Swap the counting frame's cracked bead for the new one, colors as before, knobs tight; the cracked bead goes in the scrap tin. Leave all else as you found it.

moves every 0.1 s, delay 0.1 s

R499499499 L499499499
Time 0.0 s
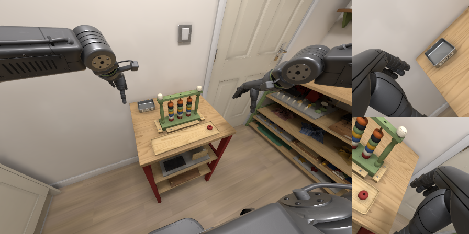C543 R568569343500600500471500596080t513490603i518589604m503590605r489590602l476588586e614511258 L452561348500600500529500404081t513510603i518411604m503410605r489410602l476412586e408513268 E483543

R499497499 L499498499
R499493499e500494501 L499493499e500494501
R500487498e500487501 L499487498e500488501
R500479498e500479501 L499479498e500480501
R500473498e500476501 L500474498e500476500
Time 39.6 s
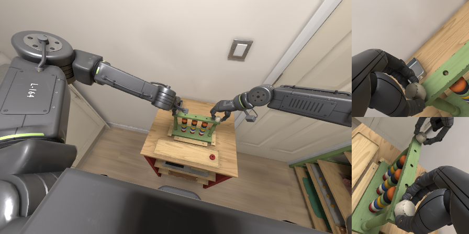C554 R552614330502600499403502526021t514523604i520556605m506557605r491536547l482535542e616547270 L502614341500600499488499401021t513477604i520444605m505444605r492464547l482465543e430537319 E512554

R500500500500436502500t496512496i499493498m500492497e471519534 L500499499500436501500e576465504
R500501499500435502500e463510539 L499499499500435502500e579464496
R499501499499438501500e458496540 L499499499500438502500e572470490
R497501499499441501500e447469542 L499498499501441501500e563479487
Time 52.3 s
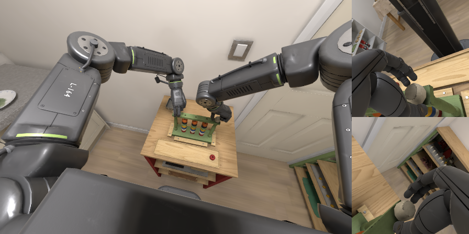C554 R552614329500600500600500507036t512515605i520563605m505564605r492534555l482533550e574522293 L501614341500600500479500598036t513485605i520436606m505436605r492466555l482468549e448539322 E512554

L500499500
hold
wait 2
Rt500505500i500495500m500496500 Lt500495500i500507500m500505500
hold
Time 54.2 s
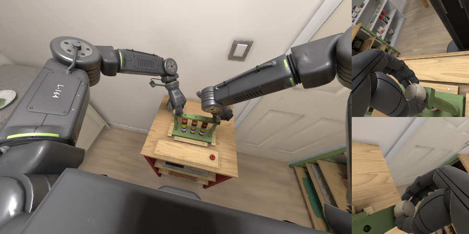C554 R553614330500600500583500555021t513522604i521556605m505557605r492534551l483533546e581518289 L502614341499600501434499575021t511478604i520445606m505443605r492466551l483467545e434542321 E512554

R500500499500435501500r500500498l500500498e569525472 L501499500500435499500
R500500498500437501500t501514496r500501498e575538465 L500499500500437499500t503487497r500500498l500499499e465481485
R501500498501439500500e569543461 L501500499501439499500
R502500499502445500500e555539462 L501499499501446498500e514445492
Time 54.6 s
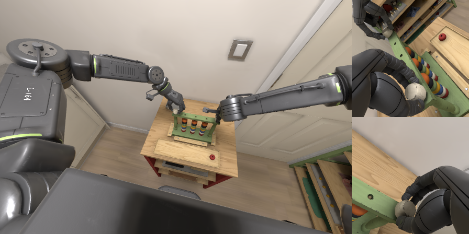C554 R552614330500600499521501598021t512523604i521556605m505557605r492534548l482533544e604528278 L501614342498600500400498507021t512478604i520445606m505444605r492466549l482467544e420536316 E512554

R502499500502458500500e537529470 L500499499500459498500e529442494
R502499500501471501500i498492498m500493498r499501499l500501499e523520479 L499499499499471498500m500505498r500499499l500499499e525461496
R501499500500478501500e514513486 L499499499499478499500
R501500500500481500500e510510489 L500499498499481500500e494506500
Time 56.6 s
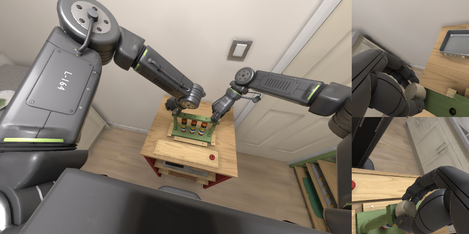C554 R552614330499600500428499431021t513522604i520555605m505557604r491536547l482535543e598545286 L501614341500600500578500438021t512478604i520445605m505444605r491464547l482465543e462522317 E512554

R499499499500483499500 L499498499500483500500
R499499499
hold
hold
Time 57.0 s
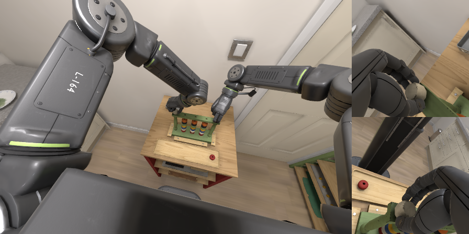C554 R552614330500600500438500421021t513522604i520555605m506557604r491536547l482535543e593539289 L501614341500600500587500450021t513477604i520444606m505443605r491464547l482465543e467521316 E512554

R499499498500502499500t499510498i500495499m500496499 L500499499500502500500t502491498i499507498m500504499
R499499498500507500500t500503500i500499500m500499500 L500499499500507500500t501497500i500502500m500501500
R499500498500525500500t500499500i500501500m500501500e519505489 L500499499500525500500t500501500i500499500m500499500e494491497
R499500498500545500500t500499500i499502500m500501500e536514476 L499499499500544500500t500501500i500499500m500499500e479490500
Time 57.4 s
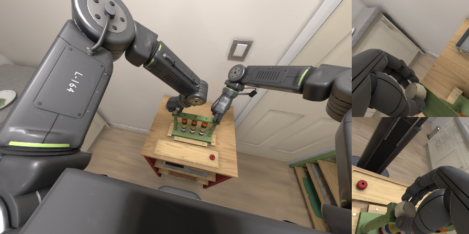C554 R552614329500600500430500428023t513521605i520556605m506558605r491536547l482535543e595539288 L502614341500600500581500441023t513479604i520443606m504443605r491464547l482465543e466520315 E512554

R500500498500558500500t500499500i499502500m500502500e546518466 L499499498500558500500t500502500i500498500m500498500e457500506
R500499499500563500500t500498500i500502500m500503500 L500499498500563500500t500502500i500497500m500497500e446504507
R499498499500564501500t500496500i500506500m500505500r500500501l500500501 L499500498500564499500t500505500i500493500m500495500r500500501l500500501e433517508
R499498499500564501500t500496500m500505500r500499504l500499503e528489467 L499500498500564499500r500501503l500501503e423529505
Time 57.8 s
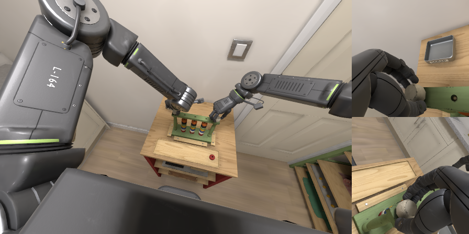C554 R552614330501600500400501493029t512518604i520560605m506561605r491536547l482535543e610541276 L502614341499600499520500402030t513482604i520440606m504439605r491464547l481465543e449520317 E512554

R499498499500559501500t500497500i500504500m500503500r500499503e520487473 L498500498500559499500m501497500l501503504e422538501
R498499499501554501500t500498500r500498505l501499504 L498499499501553499500i500499500r500501505l500501503e432540496
R497499499501546501500r500500503l500500503e486453501 L498499500501546499500e445534492
R498498499501537501500r500501503e475449508 L498499501501538499500r500500503l501501502e460526492
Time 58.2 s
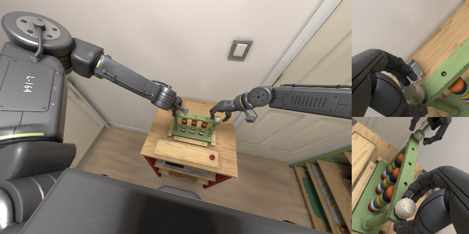C554 R552614330501600500418501558036t512515604i520563605m506564605r492534552l482533547e613531270 L502614341499600499455499411036t513485604i520436606m505436605r491466552l481466547e425532317 E512554

R499498497500529501500r500500502e484471505 L498500501501530499500l501501503
R499498497500525501500l501500501 L499500500500525499500r500500502e482507494
R500499498500524501500 L500500499500524500500e489506496
R501499500501525501500r500500501 L501500498500524500500l500500501
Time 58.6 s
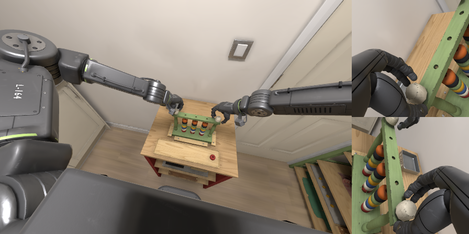C554 R552614329500600499441501581036t512515604i520564605m506564605r492534554l482534549e612527269 L502614341500600500427500432036t513485604i520436606m505436605r491466555l482467549e418536314 E512554

R501499500501529500500r500500501l500500501 L500500498500529500500r500501501
R500499500501534500500e504521503 L498500499499533500500e506483499
R500499500501538500500r500499501l500499501 L499498501500536500500e503499501
R499499500501541500500 L500498502501539500500
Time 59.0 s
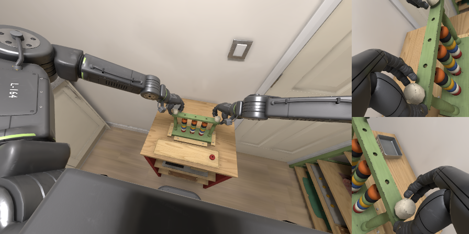C554 R552614329500600500477500597036t512515604i520564605m506564605r492534555l482533550e614535270 L501614341499600500407499464036t513485604i520436606m505436605r491467556l482467550e418533314 E512554

R499499500500545500500 L500499500501544499500
R499499500500548500500e476507528 L500499498500549499500
R499500499500554500500e463493535 L499499498499555499500
R499500498500559500500e447476540 L500499498499561499500
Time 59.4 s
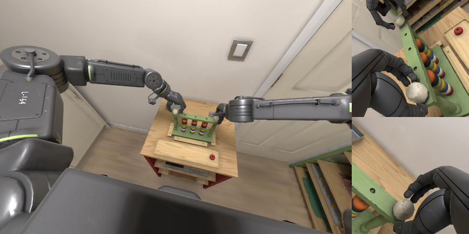C554 R552614330499600500534501594036t512515604i520564605m506564605r492533556l482533550e607537278 L501614342498600501402498520036t513485604i520436606m505436605r491467556l482467550e418546316 E512554

R500500498500563499500e435464539 L501499498499564499500
R500499499500563499500e428462533 L501499497499564499500e550511517
R500499499500560498500e430467525 L501500497500560500500e555495515
R500498499500556499500e440477517 L501500496500557500500e565468512
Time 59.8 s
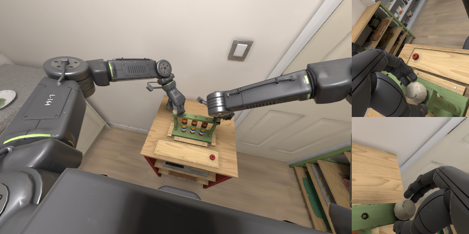C555 R552614329499600500589501545036t512515604i520564605m506564605r492533556l482533550e585525290 L502614341501600500443501582036t513485604i520436606m505436605r491467556l482467550e433550321 E512554

R500497498500544499500e457487511 L501498498501544501500e562457506
R501498498500526500500 L500497501501525501500e543466501
hold
R500499499
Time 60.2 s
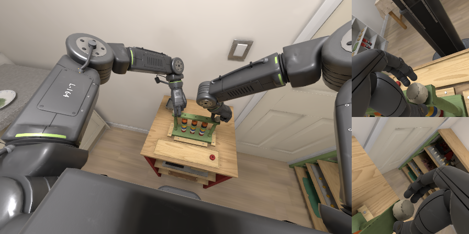C554 R552614329500600501600500508036t512515604i520564605m506564605r492533556l482533550e574521292 L502614341501600500479501598036t513485604i520436606m505436605r491467556l482467550e448539322 E512554

hold
hold
hold
Rt500503500i500497500m500498500 Lt500497500i500504499m500503500
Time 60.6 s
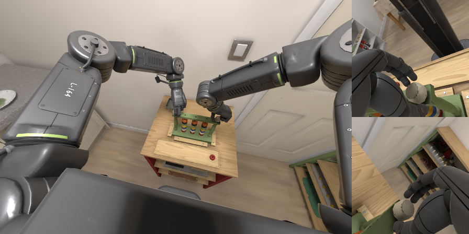C554 R552614329500600500600500507036t512515604i520564605m506564605r492533556l482533550e574521292 L502614341500600500479500598036t513485604i520436606m505436605r491467556l482467550e449539322 E512554

Rt500505500i500495500m500492500 Lt500495500i500507499m500505500
Rt500505500i500495500m500496500 Li500506500m500505500
Rt500505500i500494500m500495500 Lt500496500i500504500m500505500
Rt500504500i500495500m500496500 Lt500496500i500504500m500505500
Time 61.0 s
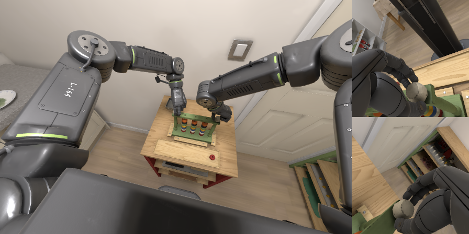C554 R552614329500600500600500507026t512520605i520558606m506559605r492533556l482533550e574521292 L502614341500600500479500598026t513480604i520442605m505442605r491467556l482467550e449539322 E512554

Rt500501500i500499500m499500500 Li500501500
Rt501506499i500497499m500499500r500500499l500500499 Lt499500500m500501500
Rt501512497i499494498m500496498r500500497l501500498 Lt500494499i499503499m500503499r500500499l501500499
Rt501515496i499493498m500494498 Lt501488497i499506498m500505498r500500497l501500498
Ri499493498l501501498 Lt501485496i499508498m500507497
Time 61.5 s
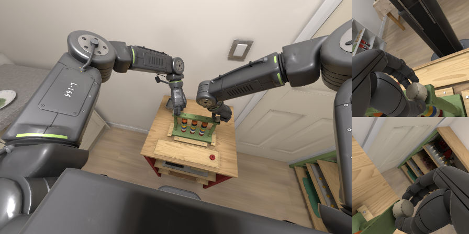C554 R552614329500600500600500507022t512522604i520557605m506556605r492533554l482533549e574521292 L502614341500600500479500598023t513479604i520443605m505444605r491467555l482467550e449539322 E512554

R500500499500497500500t502515496i499491498m499494499r500500498l501500498 L500499499500497500500t501487496l501500498
R501500499500479500500t502510497i499493498m500497499r500500498e504493496 L500499498500478500500t501486496i499508498m499508497r500500498l501500498e477509500
R501500499500457500500r500500498l500500498 L500499498500457500500r500500498e455514497
R500499499500442500500t501511497m500497499r500500498l500500498e530492485 L499499498500442500500r500500498l500500498e440517492
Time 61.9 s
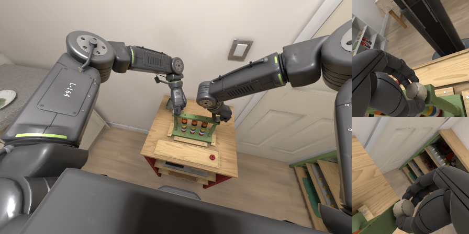C554 R552614329500600500598500521021t513522604i520556605m505555604r492533552l483533547e575519291 L502614341500600500465500594021t513478604i521444605m505445605r492467552l483467547e441541322 E512554

R499499499500437500500t501514496r500500498e546502482 L499499499500437499500e440513487
R499500499500436500500t501515496i500492498m500496499r500500498l500500498e565518476 L500499499501435499500t503486496r500500498l500500498
R500500498500436500500i499491498m500495498r500501498e573533469 L501499499501435499500
R500500498501438501500l500501499e573541463 L501499499500438499500e475475485
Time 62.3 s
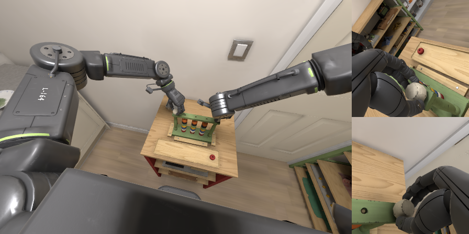C554 R552614330500600499555501583021t512523604i520557605m505556605r492533549l482533544e595523283 L502614341499600501410498543021t512478604i521445605m505445605r492467550l482467545e423540317 E512554

R500499499501441501500t502513497m500494498r500501499e563542460 L502499499500441498500m500506498r500499498l500499499
R501499499501452501500r500501499e545534466 L501499498500452498500e523444493
R501499500501466500500e528524476 L500498498500465498500e530450495
R501500500501476501500t503513497l500501499 L499499498499476499500e520472497
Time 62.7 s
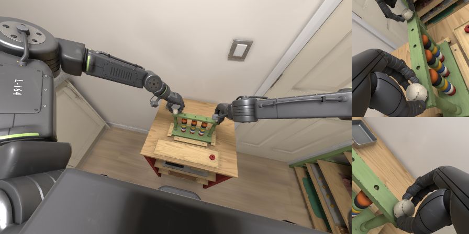C554 R552614329500600499491501600021t512523604i519557605m505556605r492535548l482534544e613535271 L502614342499600501402499478021t512480604i520446605m505446605r492466548l482466544e426523314 E512554

R500500499501480500500t502509498i500493498m500496499r499501499e511511489 L500499497499481500500
R499500499500481500500m500497499e509509491 L500499498500482500500e486516501
R499500499500481500500t500511497 L500499499501481500500
R500500499500481500500t500513496i499493498e503501496 L501499500501480500500e478532502
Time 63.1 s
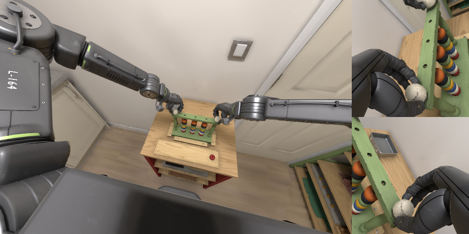C554 R552614329500600500466500594021t513521604i520556605m505555604r491536547l482535543e616538267 L502614341500600499411499455021t511479604i520446605m505445605r492466548l482466544e423525314 E512554

R500500498500476500500t501515496i499492498m500496499 L501499500501475500500t504484496r500499499l500499499
R500500498500469500500t501513497i499493498m500497499 L500499500501468500500
R500500499500464500500t501511497e495490504 L500499500501462500500
R500500501500460500500e502516502 L501499500501458500500
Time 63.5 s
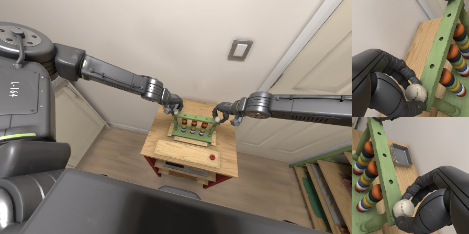C554 R552614329501600499438501579021t512522604i520557605m505555605r491536547l482535543e616534267 L502614341500600500429499429021t511479604i520446605m505445605r492465547l482465543e420535315 E512554

R501500500500455501500t502512497i499492498m500496499r500501500 L501499500501453500500
R501500499500449501500t502514496i499491498m500495498 L502499500500449500500t505485496r500499500e534507514
R500500497500443502500t501515496 L501499499500444500500e551491514
R500500497500439502500 L501499499500439501500e567474511
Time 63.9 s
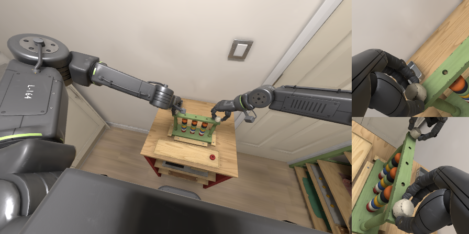C554 R553614330502600499406502535021t513522604i520557605m505555604r491536547l482535543e616546269 L502614341501600499479499402021t512478604i521445605m505445605r492465547l482465543e430537319 E512554

R500500497500436501500t500514496 L501499499501436502500e579463504
R500500498500435501500i498490497e464511539 L501499499501435502500e580463496
R500500497499438500500e458497540 L500499499501438502500e574469490
R498501497499441500500e447470542 L500499499500442502500e566476486
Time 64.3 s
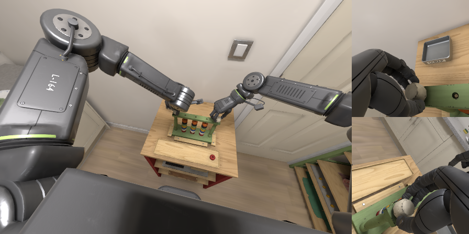C554 R552614330500600500409500460021t512523604i520557605m505556605r491536547l482535543e605550281 L502614341501600499552499415021t512478604i521445605m505445605r492464547l482465543e455524319 E512554

R500500498499455500500e450460534 L501498499500455501500e550485487
R501499499500475499500 L501498499500474501500
Rt504515496i499492498m500496499
Rt504513497i499493498m500497499
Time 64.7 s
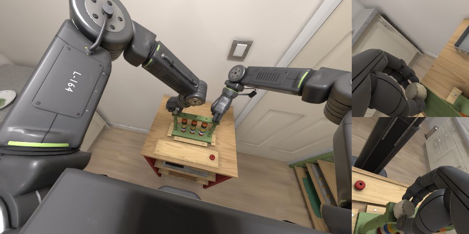C554 R552614329499600500438499422021t511522604i520556605m505555604r491536547l482535543e593539289 L502614341500600500586499449021t513478604i521444605m505445605r492464547l482465543e468520315 E512554

Rt503511498i499494499m500498500 L501499499
Rm500497499 Lt502486496i498508498
R501500499500501500500t501505499i500496499m500498499 L500499499500501500500t501493499i499504499m500503499
R501499499500503500500t500499500i500499500m500499500 L500499499501503500500t500501500i501500500m500500501
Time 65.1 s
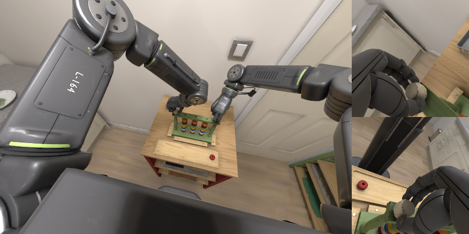C554 R552614330500600500438500421021t512522604i520557606m505556605r491536547l482535543e593539289 L502614341500600499586500450021t513478604i520444605m505445605r492464547l482465543e468520315 E512554

R501500499500517500500i500501500m500501500 L500499499501517500500i500499500m500499500
R501500498500537499500t500498500i500501500m500501500e530510481 L500499499500537500500t500502500i500498500m500498500
R501500498500554499500t500498500i500502500m500502500e544516469 L500499498499554500500t500502500i500498500m500498499e463498505
R501499499500562500500t500496500i500503500m500503500e548515462 L500499498500561500500t500503500i500497500m500497500e450503507
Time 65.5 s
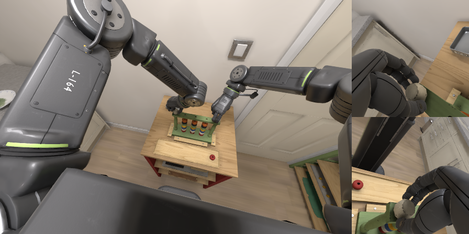C554 R552614329501600500420500441025t511520604i520558606m505558605r491536547l482535543e601541284 L502614341500600500569500428026t513481604i521442605m505442605r492464547l482465543e462518315 E512554

R500498500501565501500t501495500i500505500m500505500r500500502l500499501 L500499498500563499500t500504500i500495500m500495500r500501503l501501502e437514509
R499498500501565501500m500505499r500498505l500498505e532492465 L499500498500564499500m501495500l500501504e427526507
R498498499501562501500t501498500m501504500r500499503l500499503e522485471 L499500498500561499500t499502500i499497500r500502504e423535503
R497498499501556501500m500501500r500498505l500499502e511478482 L498500499501555499500r500501505e428538497
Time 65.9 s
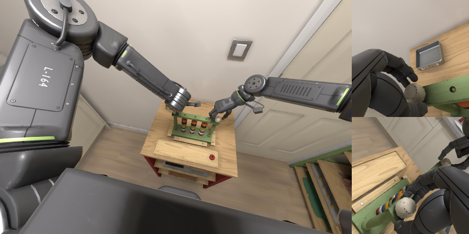C554 R553614330502600499401502514035t512515604i520563606m505563605r491535550l482533545e613540271 L502614341499600499499499400034t513484604i521438605m505437605r492465550l482466545e438525318 E512554

R497498499501550501500r500499504l501500501 L498499500501549499500l500500501e439536493
R498498499501541501500m500499500r500499503e478448506 L498499500501541499500l500500501e454530492
R499498497500532502500r500500502l501500501e477457508 L498499501501533499500r500500502l500500501e468520492
R498498497500526502500l500500501 L498500500500527499500l500500501
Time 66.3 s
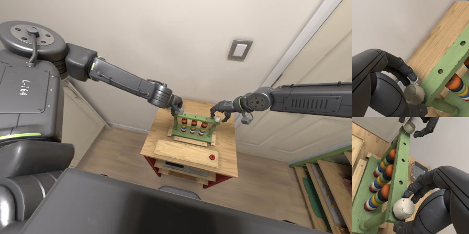C554 R553614330501600500426501567036t512515604i520564606m505564605r491534554l482533547e609525271 L502614341499600500444499417035t513485604i520437605m506436605r492466554l482466547e421535316 E512554

R499499497500525501500l500500501 L499500500500524500500l501501503e486506495
R500499499500525500500l500500501 L500500499500524500500
R502499500501528500500l500500501 L501500499500527500500
R501499501501533500500l500500501 L500500498500532500500e506484499
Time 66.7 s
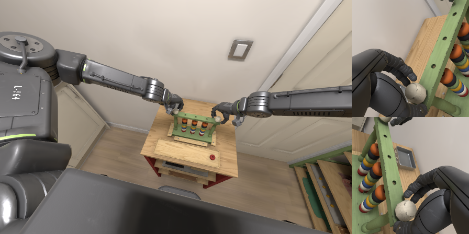C554 R552614329500600499449501586036t512515604i520564606m505564605r491534555l482533548e613530269 L502614341499600500421499439036t512485604i520437605m506436605r492466555l482467550e417535314 E512554

R500499500501537500500l500500501 L499499500500535500500e503493500
R499498500501540500500l500500501 L499498501501538500500e495516501
R499499500501543500500 L500499501500543499500
R499499499501547500500e480506525 L500500499500548499500
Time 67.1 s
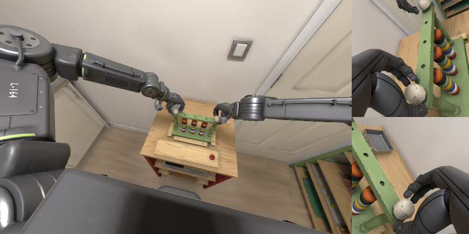C554 R552614330500600499492500600036t512515604i520564606m505564605r491534555l482533549e612537272 L501614342498600501403498477036t512485604i520437605m506436605r492466556l482467550e417538314 E512554

R499500499500552500500l501500501e467497533 L499499498499554499500
R499500499500558500500e451480539 L500499498499559499500
R499500499499562499500e438467540 L501499497499563499500
R500499499500564499500e429461535 L501499498499564499500e547514517
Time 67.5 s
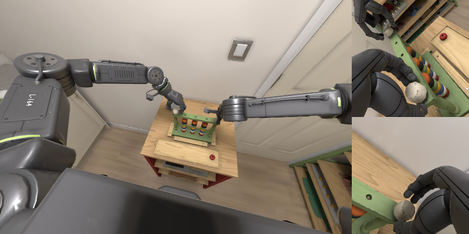C554 R552614330499600500554501584036t512515604i520564606m505564605r491534555l482533550e598532284 L501614342499600500409499542036t512485604i520437605m506436605r492466556l482467550e423550318 E512554

R500498498500561499500e429464527 L501499498500561499500e553498516
R501498498500557498500e436473519 L501499497500558500500e561475513
R500497498500549499500e450484513 L501499497500549500500e566457507
R500498499500532500500 L500498499501531501500e549461502
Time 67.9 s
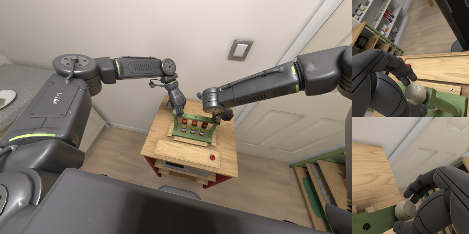C555 R553614329500600500596500527036t512515604i520564606m505564605r491534555l482533550e577522291 L502614341501600499461501592036t512485604i520437605m506436605r492466556l482467550e443544322 E512554

hold
L499498500
hold
hold
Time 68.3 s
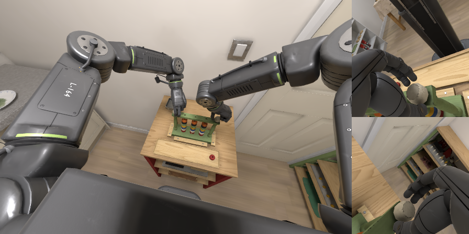C554 R552614330500600500600500507036t512515604i520564606m505564605r491534555l482533550e573521292 L502614341501600500479500598036t512485604i520437605m506436605r492466556l482467550e448539322 E512554

hold
Rt500501500i500498499 Lt500499500i500501500m500501500
Rt500505500i500494499m500496500 Lt500495500i500505500m500505500
Ri500495500
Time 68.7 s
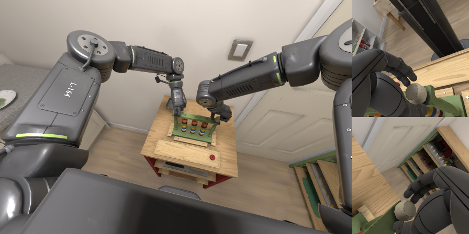C554 R552614330500600500600500507035t512516604i520562605m505563605r491534555l482533550e574521292 L502614341500600500479500598035t513484604i520437605m506437605r492466556l482467550e449539322 E512554

Rt500504500i500496500m500496500 Lt500496500i500505500m500505500
Rt500504500i500496500m500496500 Lt500496500i500505500m500505500
Rm500496500 Lt500498500i500501500m500501500
Rt500504500m500496500 Lt501494499i500502499m500502499r500500499l500500499
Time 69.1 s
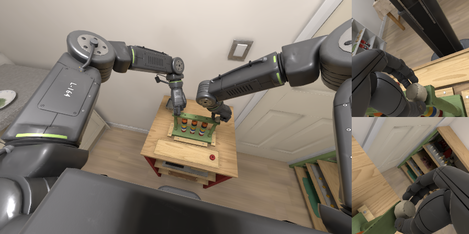C554 R552614330500600500600500507025t512520604i520557605m505558605r491534555l482533550e574521292 L502614341500600500479500598024t512480605i520443605m506443605r492466556l482467550e449538322 E512554

Rt500504499m500499499 Lt501488497i499504499m500504498r500500497l500500498
Rt501509498i499496499m500497499r500500498l500500498 Lt501486496i499506498m499505498l501500498
Rt501515496i499494498m500495498 Lt501485496i499507498m499506498l501500498
Rt501514496m500494498r500500497 Lm500507498r500500498l501500498
R501499498500484500500t501514496i499493498m500493498l501500498 L500499498500484500500r500500498l500500498e484507500
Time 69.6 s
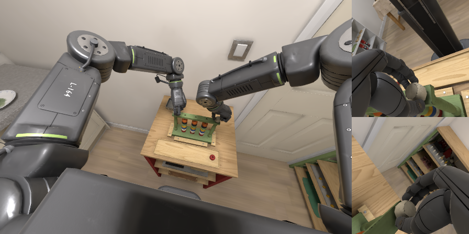C555 R552614329500600500600500507022t512522604i520556605m505557605r491534554l482533549e574521292 L502614341500600500479500598022t512478604i520444605m505444605r492466553l483467548e449538322 E512554

R501499499500462500500r500500498 L500499498500462500500m500506498r500500498l500500498e461513498
R501499498500444500500r500500498l501500498e527491486 L500499498500444500500r500500498l500500498e442517493
R500499498500435500500i499494499r500500498l500500498e540496482 L500499499500436500500e438516488
R500499498500433500500e559511477 L501499499501433499500r500500498l500499498
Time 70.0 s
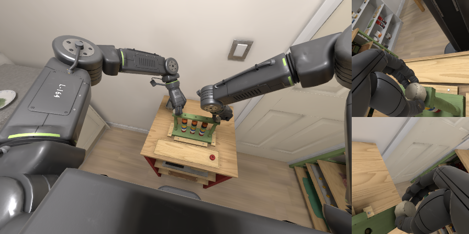C554 R552614330500600500586500551021t513522604i520555605m505556605r492534551l483533546e582518288 L502614341499600500438499578021t511478604i520444605m505444605r492467550l483467545e432543320 E512554

R501500498500433500500r500500498l500500498e573528470 L501499500501433499500
R501500498501436500500e575539464 L501499500501436499500e471476485
R502500498501440501500e566541460 L502499499500440499500t503487497m500507498r499499499l500499499
R502499499501447501500i499493498r500501498l500501499e551535463 L501499499500447498500e522441492
